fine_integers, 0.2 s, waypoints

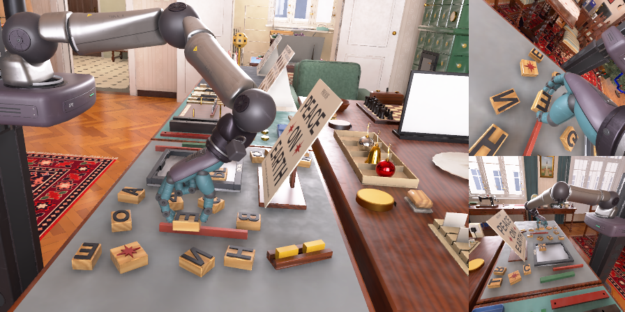R 476 -268 61, 0 0 -100, -100 -3 0, 47, tips 15 16 124, 24 78 125, 6 78 125, -10 40 59, -21 40 54. Base. Camera 579 -901 434, -3 93 -36, 100 5 5
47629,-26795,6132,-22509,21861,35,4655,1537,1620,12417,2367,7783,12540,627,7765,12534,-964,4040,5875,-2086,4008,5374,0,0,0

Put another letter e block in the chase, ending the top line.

48031,-22048,7882,-25982,17659,28,3208,1609,2794,12242,2275,7195,12438,616,7125,12412,-967,4110,5715,-2057,4059,5278,-7,-12,0
